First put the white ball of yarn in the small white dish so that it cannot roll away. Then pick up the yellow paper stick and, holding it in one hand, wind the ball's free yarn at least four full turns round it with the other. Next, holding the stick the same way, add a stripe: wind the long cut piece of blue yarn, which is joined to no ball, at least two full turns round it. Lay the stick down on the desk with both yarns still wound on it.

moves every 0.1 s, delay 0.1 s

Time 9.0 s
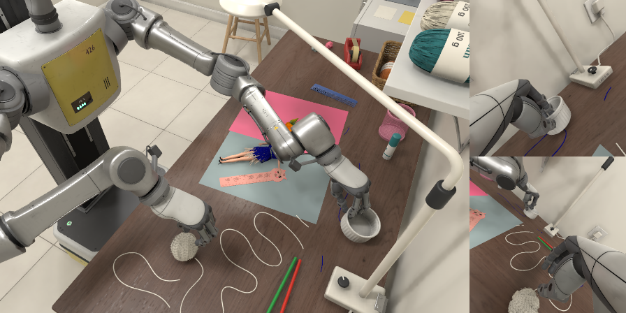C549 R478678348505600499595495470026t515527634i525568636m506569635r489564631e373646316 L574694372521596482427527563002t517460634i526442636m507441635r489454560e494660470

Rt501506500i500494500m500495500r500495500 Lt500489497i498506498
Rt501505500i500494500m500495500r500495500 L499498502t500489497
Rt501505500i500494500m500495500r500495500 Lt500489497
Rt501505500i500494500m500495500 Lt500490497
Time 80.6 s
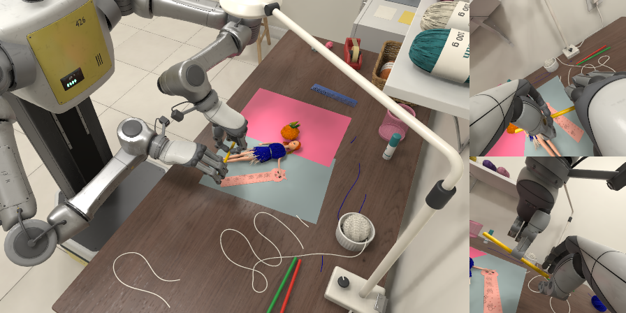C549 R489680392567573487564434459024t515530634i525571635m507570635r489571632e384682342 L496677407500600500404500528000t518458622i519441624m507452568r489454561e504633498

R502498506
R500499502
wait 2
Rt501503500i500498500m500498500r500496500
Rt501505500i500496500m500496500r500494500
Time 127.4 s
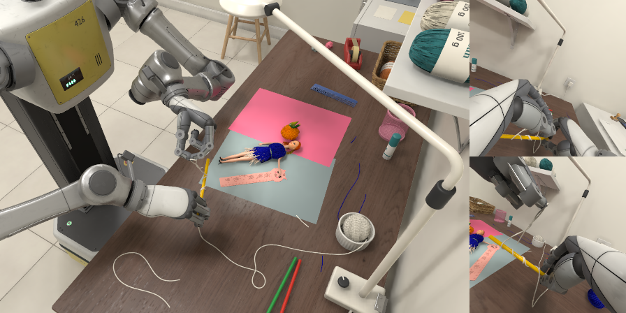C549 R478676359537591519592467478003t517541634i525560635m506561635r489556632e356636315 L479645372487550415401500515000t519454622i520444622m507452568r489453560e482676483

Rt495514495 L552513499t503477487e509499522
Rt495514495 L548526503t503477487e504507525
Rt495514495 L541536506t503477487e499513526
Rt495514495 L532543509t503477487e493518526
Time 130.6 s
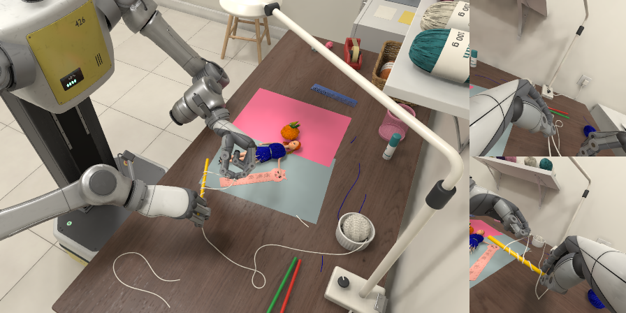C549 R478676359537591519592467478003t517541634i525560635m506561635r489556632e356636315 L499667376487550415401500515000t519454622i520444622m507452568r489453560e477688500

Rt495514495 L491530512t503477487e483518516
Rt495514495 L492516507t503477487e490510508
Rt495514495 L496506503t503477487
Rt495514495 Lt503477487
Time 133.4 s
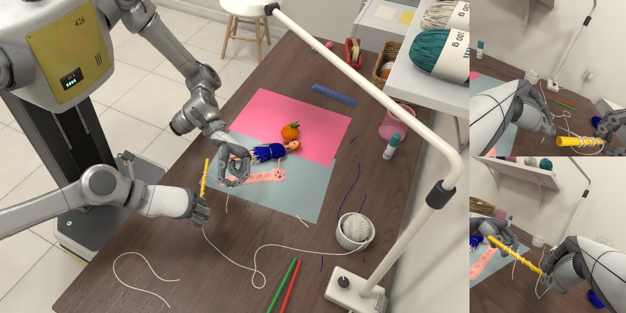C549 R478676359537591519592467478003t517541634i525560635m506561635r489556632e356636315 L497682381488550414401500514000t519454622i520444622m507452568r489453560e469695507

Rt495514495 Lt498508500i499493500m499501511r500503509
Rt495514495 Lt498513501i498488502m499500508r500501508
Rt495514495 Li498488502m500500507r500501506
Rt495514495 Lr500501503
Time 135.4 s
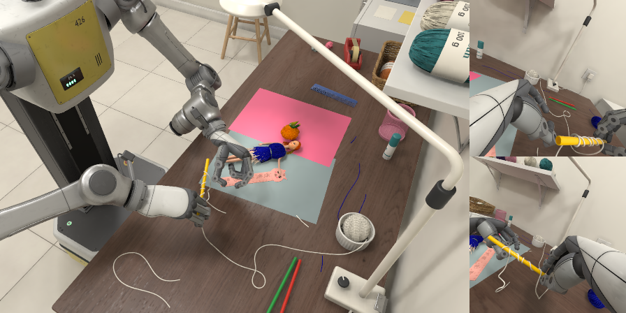C549 R478676359537591519592467478003t517541634i525560635m507561635r489556632e356636315 L497682381488550414401500514008t517467622i518431624m507453580r489457571e469695507

Rt495514495
Rt495514495
Rt495514495
Rt495514495
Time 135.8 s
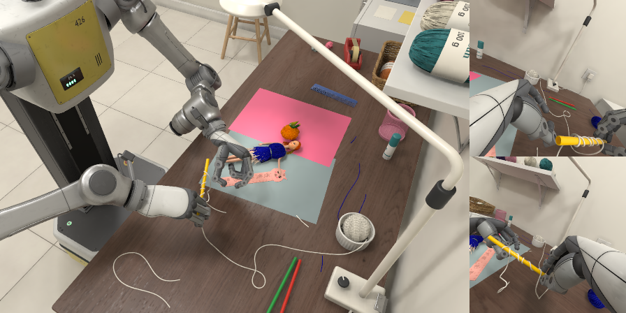C549 R478676359537591519592467478003t517541634i525560635m507561635r489556632e356636315 L497682381488550414401500514008t517467622i518431624m507453580r489457571e469695507

Rt495514495
Rt495514495
Rt495514495
Rt495514495
Rt495514495
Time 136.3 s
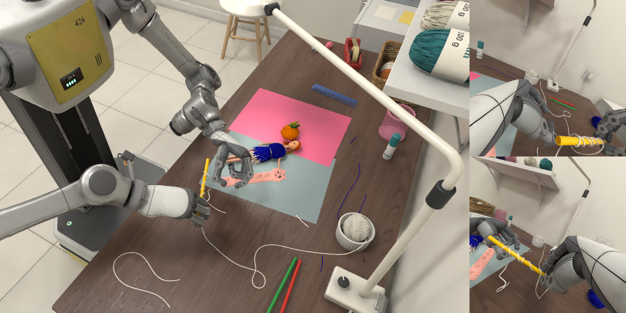C549 R478676359537591519592467478003t517541634i525560635m507561635r489556632e356636315 L497682381488550414401500514008t517467622i518431624m507453580r489457571e469695507

Rt495514495
Rt495514495 L501499501
Rt495514495 L509498505
Rt495514495 L521495511501500499500
Rt495514495 L528491522505501498500
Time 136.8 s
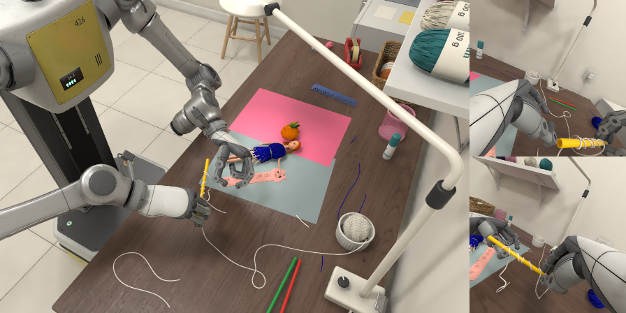C549 R478676359537591519592467478003t517541634i525560635m507561635r489556632e356636315 L498681382488550414401500514008t517467622i518432624m507453580r489457571e470695508

Rt495514495 L530488533508502497500e530473529
Rt495514495 L534489536511502496500e534465530
Rt495514495 L539491530514502496500
Rt495514495 L545494522515502496500
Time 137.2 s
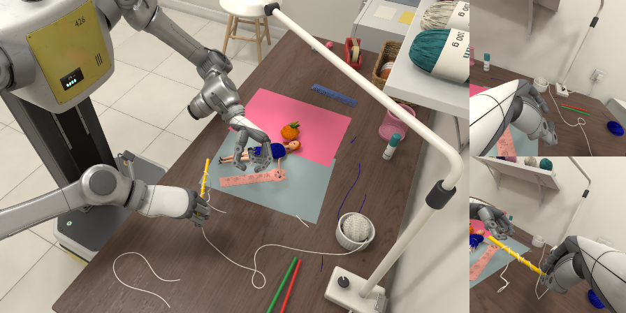C549 R478676359537591519592467478003t517541634i525560635m507561635r489556632e356636315 L511678393488560421401502516008t517467622i518432624m507453580r489457571e481685519

Rt495514495 L549496515515502495500
Rt495514495 L550498512515503495500
Rt495514495 L550498512516502495500
Rt495514495 L550498512515502495500e520461493
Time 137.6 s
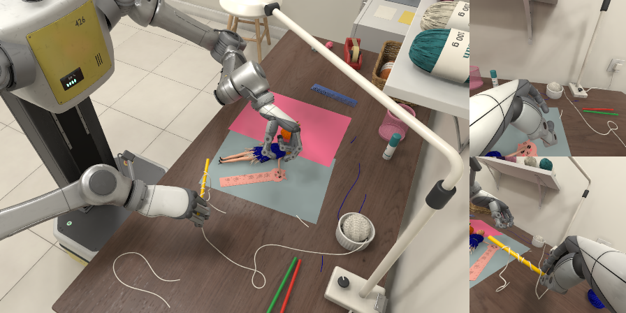C549 R478676359537591519592467478003t517541634i525560635m507561635r489556632e356636315 L532678401490576436402504521008t517467622i518432624m507453580r489457571e493668522

Rt495514495 L550498512515502495500
Rt495514495 L550499512515502495500
Rt495514495 L549499511515502495500
Rt495514495 L549499511515502495500
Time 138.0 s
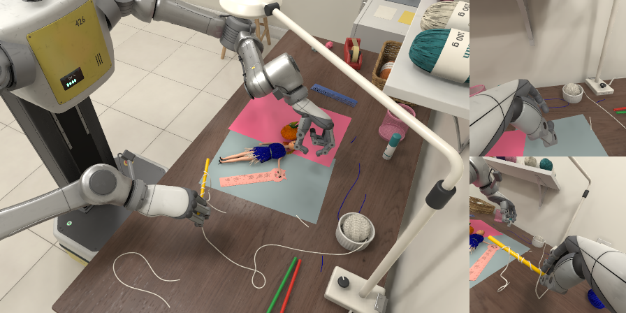C549 R478676359537591519592467478003t517541634i525560635m507561635r489556632e356636315 L554678407493589455403505526008t517467622i518432624m507453580r489457571e500653518

Rt495514495 L549499511515502494500
Rt495514495 L549500511515502494500
Rt495514495 L549501510515502494500
Rt495514495 L545500509514502494500
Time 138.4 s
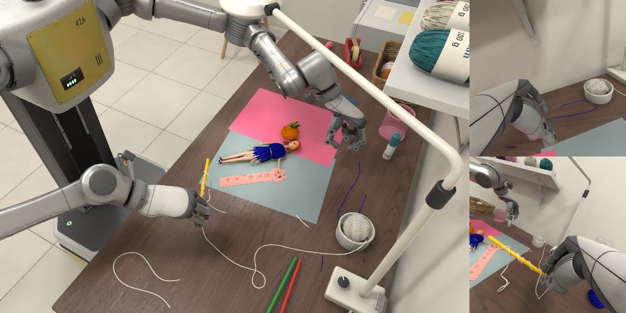C549 R478676359537591519592467478003t517541634i525560635m507561635r489556632e356636315 L576679413498597476405505530008t517467622i518431624m507453580r489457571e504641508

Rt495514495 L541500509513502495500
Rt495514495 L532500507510501496500
Rt495514495 L523500505508500496500
Rt495514495 L512500504
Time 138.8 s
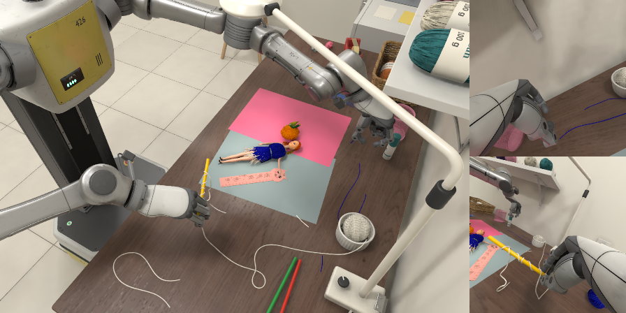C549 R478676359537591519592467478003t517541634i525560635m507561635r489556632e356636315 L594679417502600494406504534008t517467622i518431624m507453580r489457571e502633489

Rt495514495 L502500502502500498500
Rt495514495 L498501502
Rt495514495
Rt495514495
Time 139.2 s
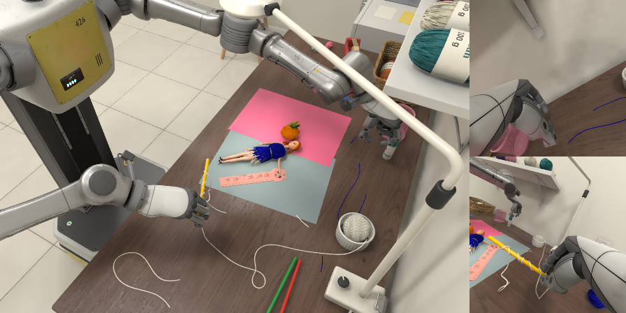C549 R478676359537591519592467478003t517541634i525560635m507561635r489556632e356636315 L598679418504600498406505534008t517467622i518431624m507453580r489457571e500631482

Rt495514495
Rt495514495
Rt495514495
Rt495514495
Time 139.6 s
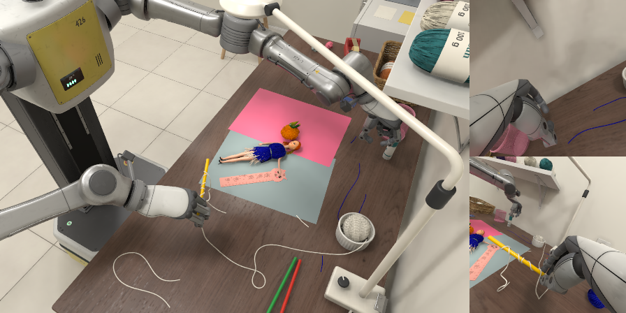C549 R478676359537591519592467478003t517541634i525560635m507561635r489556632e356636315 L598679418505600498406505534008t517467622i518431624m507453580r489457571e500631482

Rt495514495
R500498501t495514495 L498501502
Rt495514495e503502499 L498505502e498504495
Rt495514495e503503499 L497509502e499509497
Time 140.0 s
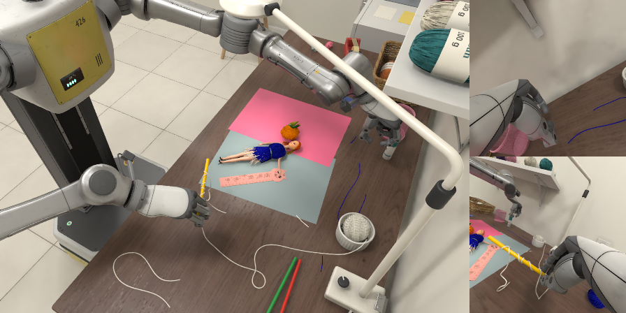C549 R478676359537591519592467478003t517541634i525560635m507561635r489556632e356636315 L598680418505600498406505534008t517467622i518431624m507453580r489457571e500631482

Rt495514495e502504499 L498512502e499514496
Rt495514495e502504498 L498514502e498516495
R499498501t495514495e502505499 L498517502e497519494
Rt495514495e502505499 L498517502e498519494
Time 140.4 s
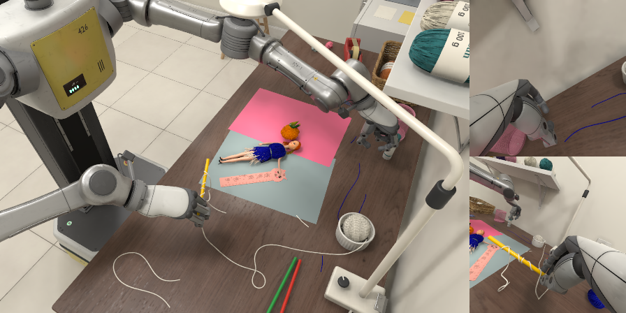C549 R478676359537591519592467478003t517541634i525560635m507561635r489556632e356638314 L598684418505600498406505534008t517467622i518431624m507453580r489457571e501636482

Rt495514495e503506499 L497518502e498519495
Rt495514495e503506499 L498516502e497518494
R499499501t495514495e503505499 L498513502e498515494
R499500501t495514495 L498510502e497512495
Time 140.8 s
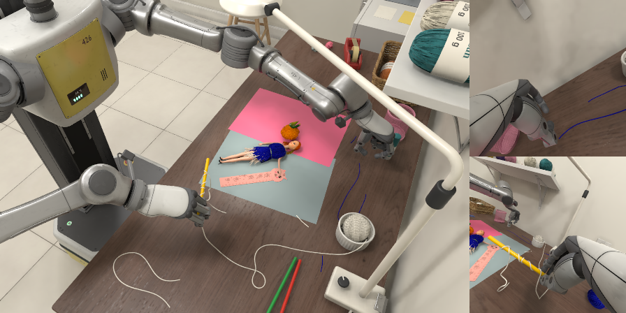C549 R478676359537591519592467478003t517541634i525560635m507561635r489556632e356640314 L598693418505600498406505534008t517467622i518431624m507453580r489457571e501644482

Rt495514495 L498506502e497507495
Rt495514495 Le497503494
Rt495514495
Rt495514495
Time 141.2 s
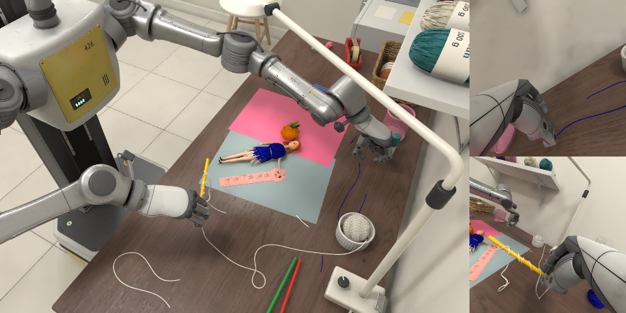C549 R478676359537591519592467478003t517541634i525560635m507561635r489556632e356640314 L598697418505600498406505534008t517467622i518431624m507453580r489457571e501648482

Rt495514495
Rt495514495
Rt495514495 L497500502
Rt495514495 L495504502
Rt495514495 L492510502
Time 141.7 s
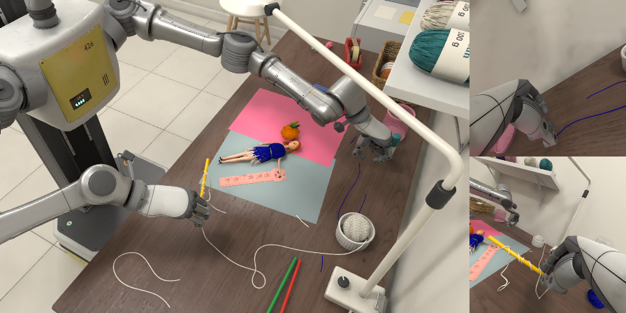C549 R478676359537591519592467478003t517541634i525560635m507561635r489556632e356641314 L598697418505600498406505534008t517467622i518431624m507453580r489457571e501648482

Rt495514495 L490516502
Rt495514495 L490519501499500500500
Rt495514495 L493517501
Rt495514495 L496512501
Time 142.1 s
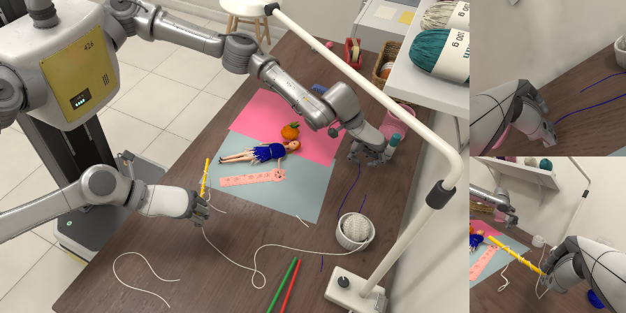C549 R478676359537591519592467478003t517541634i525560635m507561635r489556632e356641314 L595703418505600498406505534008t517467622i518431624m507453580r489457571e501653487

Rt495514495 L498506501
Rt495514495
Rt495514495
Rt495514495
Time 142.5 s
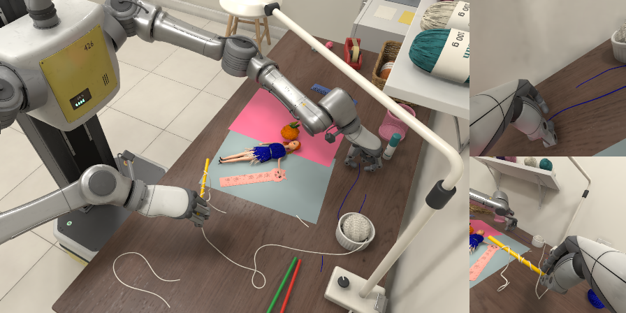C549 R478676359537591519592467478003t517541634i525560635m507561635r489556632e356641314 L594707418505600498406505534008t517467622i518431624m507453580r489457571e501655487

Rt495514495
Rt495514495
Rt495514495 L498499502
Rt495514495 L497499502
Rt495514495
Rt495514495
Rt495514495
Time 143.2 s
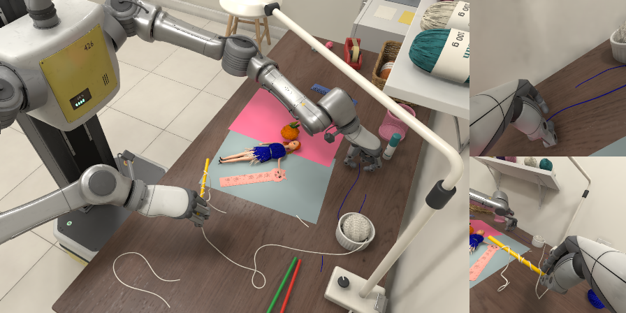C549 R478676359537591519592467478003t517541634i525560635m507561635r489556632e356641314 L594707418505600498406505534008t517467622i518431624m507453580r489457571e501655488

Rt495514495
Rt495514495
Rt495514495 L499501502500499499500
Rt495514495 L499502501
Rt495514495 L499503501
Rt495514495 L500503501
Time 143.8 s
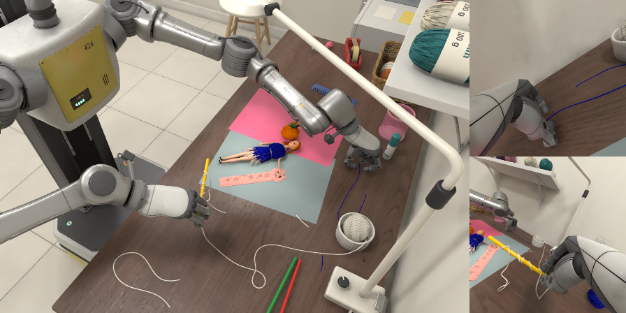C549 R478676359537591519592467478003t517541634i525560635m507561635r489556632e356641314 L594707418506600498406506534008t517467622i518431624m507453580r489457571e501656488

Rt495514495 L500504502
Rt495514495 L499505502
Rt495514495 L499507502
Rt495514495 L499500501
Rt495514495
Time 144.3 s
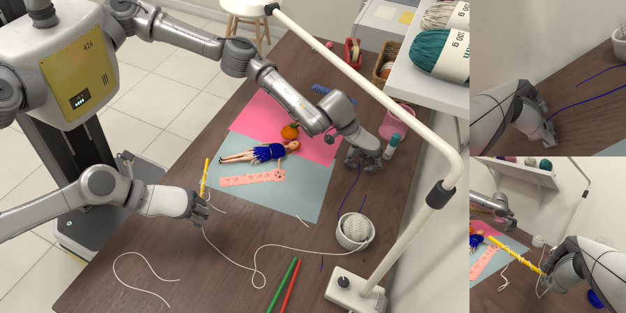C549 R478676359537591519592467478003t517541634i525560635m507561635r489556632e356641314 L594708418506600498406506534008t517467621i518431623m507453580r489457571e501656487

Rt495514495 Lt500500501
Rt495514495 L498500502
Rt495514495 Lt500500501
Rt495514495
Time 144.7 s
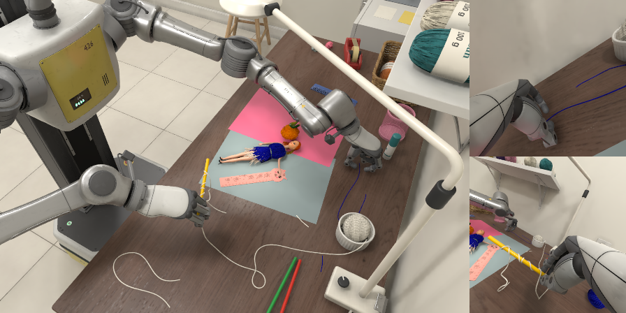C549 R478676359537591519592467478003t517541634i525560635m507561635r489556632e356641314 L594708418506600498406506534008t517467622i518431624m507453580r489457571e501656487

Rt495514495 Lt500498500i500503500
Rt495514495 Lt501496500i501505500
Rt495514495
Rt495514495 Lt501496500i501505500
Rt495514495 L498502501t500496500i500505500
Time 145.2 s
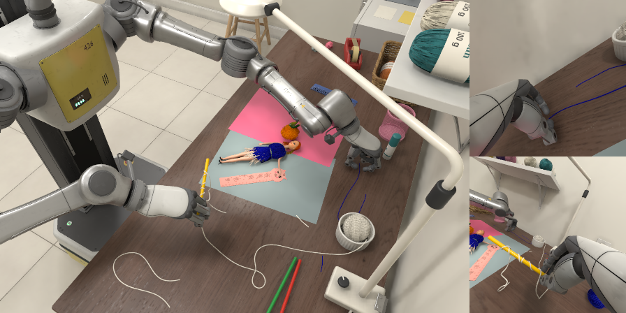C549 R478676359537591519592467478003t517541634i525560635m507561635r489556632e356641314 L594708418506600498406506534004t517464622i519435624m507453580r489457571e501656487

Rt495514495 L498503501t501496500
Rt495514495 L498504502t500496500i500504500
Rt495514495 L498505502t501496501i501504501
Rt495514495 L498506502t500496501
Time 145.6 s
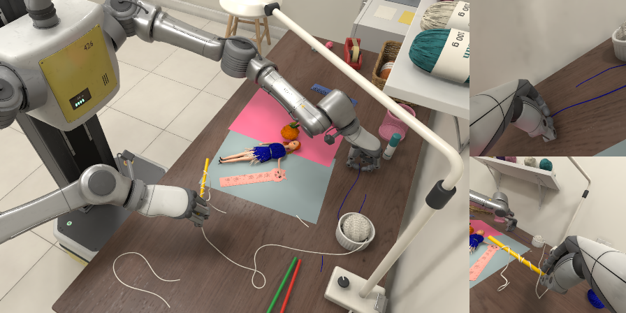C549 R478676359537591519592467478003t517541634i525560635m507561635r489556632e356641314 L594708418506600498406506534000t518459622i519439623m507453580r489457571e501656487

Rt495514495 Lt500496501i500504501
Rt495514495 L498506501501500501500t500498499i500502499
Rt495514495 L498507501t501488495i502512494m500500498r500500498
Rt495514495 Lt502479489i504520487m500500496r500500497
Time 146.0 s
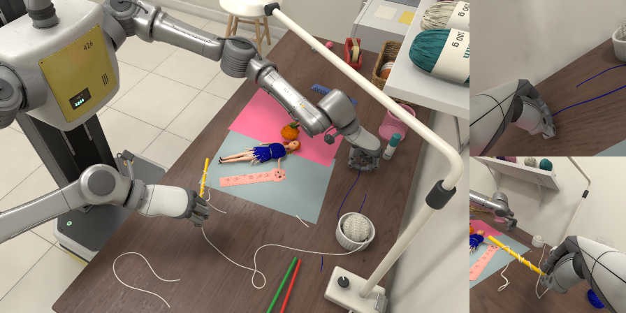C549 R478676359537591519592467478003t517541634i525560635m507561635r489556632e356641314 L594708418506600498406506533000t519455622i519442623m507453580r489457571e501656486

Rt495514495 Lt503476487i505523485r500500497
Rt495514495 Lt502476488i504522486m500500497r500500497
Rt495514495 Lt503477488m500500497r500500497
Rt495514495 Lt503477488m500500497r500500497
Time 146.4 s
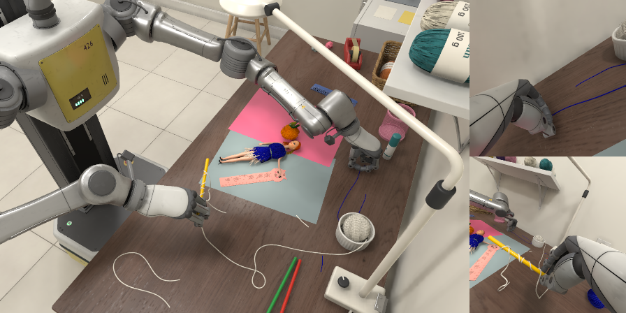C549 R478676359537591519592467478003t517541634i525560635m507561635r489556632e356641314 L594708418506600498406506533000t519454621i520444622m507453576r489457568e500656486

Rt495514495 Lt503477488m500500497r500500497
Rt495514495 Lt503477488m500500497r500499497
Rt495514495 Lt503477488m500500497r500499497
Rt495514495 Lt503477488m500500497r500499497
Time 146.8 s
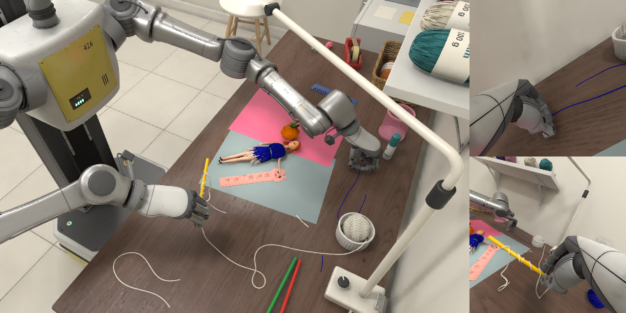C549 R478676359537591519592467478003t517541634i525560635m507561635r489556632e356641314 L594708418506600498406506533000t519454621i520444622m507453572r489456564e500656486

Rt495514495 L499499501t503477488m500499497r500499498
Rt495514495 L498497502t503477488
Rt495514495 L497493502t503477488r500498499
Rt495514495 L495487502t503476487
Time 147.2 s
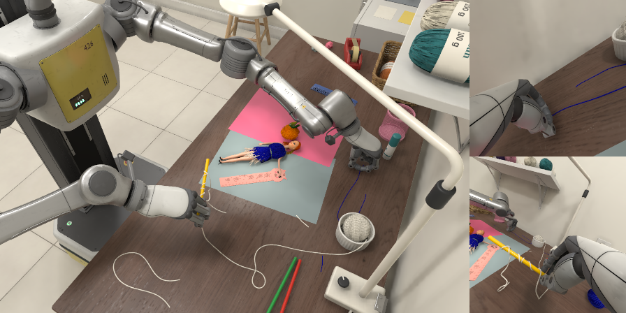C549 R478676359537591519592467478003t517541634i525560635m507561635r489556632e356641314 L594708418505600499406505534000t519454621i520444622m507452568r489455561e501655486

Rt495514495 L494484501t503476487
Rt495514495 L495486501t503476487
Rt495514495 L496490501500501501500t503477487
Rt495514495 Lt503477487
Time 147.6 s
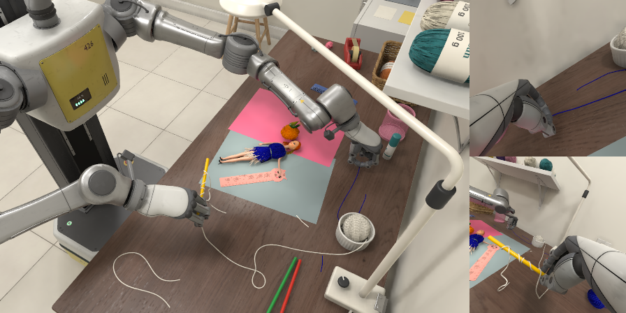C549 R478676359537591519592467478003t517541634i525560635m507561635r489556632e356641314 L593703418505600499406506533000t519454622i520444622m507452568r489453560e502654490

Rt495514495 L498498502t503476487
Rt495514495 Lt503476487
Rt495514495 Lt503476487
Rt495514495 Lt503477487
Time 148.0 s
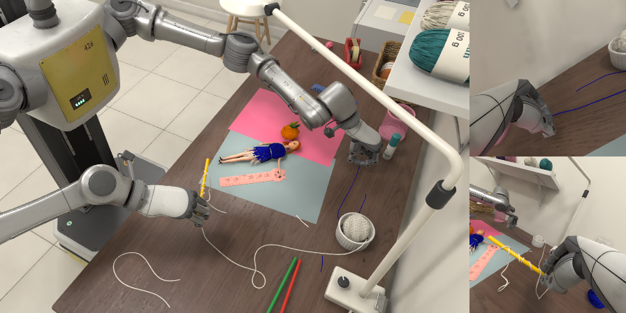C549 R478676359537591519592467478003t517541634i525560635m507561635r489556632e356641314 L592702418504600499406505534000t519454622i520444622m507452568r489453560e502653490

Rt495514495 Lt503477487
Rt495514495 L499496501t503477487
R499500501t495514495e502500500 L499492501t503476487e498493496
Rt495514495e502499501 L498488501t503476487e499489496
Rt495514495e503498501 L498486502t503476487e498486496
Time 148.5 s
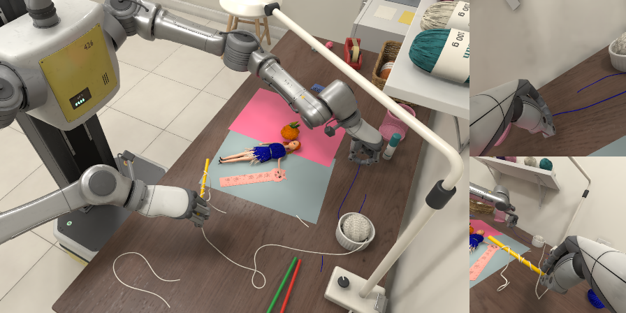C549 R478676359537591519592467478003t517541634i525560635m507561635r489556632e356640314 L592700418504600499406505534000t519454622i520444622m507452568r489453560e502652490

Rt495514495e503497501 L499484502t503477487e498484495
Rt495514495e502497501 L499481501t503477487e498483495
Rt495514495e502498501 L499480501t503477487e498483495
Rt495514495e502498502 L499479501t503476487e498483495
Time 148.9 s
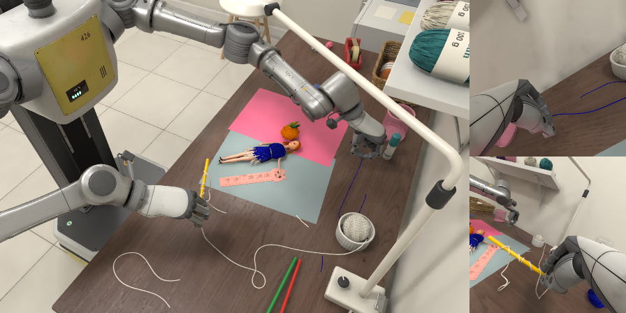C549 R478676359537591519592467478003t517541634i525560635m507561635r489556632e356639314 L592692418504600499406505534000t519454622i520444622m507452568r489453560e502645490

Rt495514495e502497502 L499480502t503476487e498483495
Rt495514495e502497502 L498481502t503476487e498483496
Rt495514495e502497502 L498482501t503477487e498483495
R500499501t495514495e502497502 L499484501t503477487e498484494
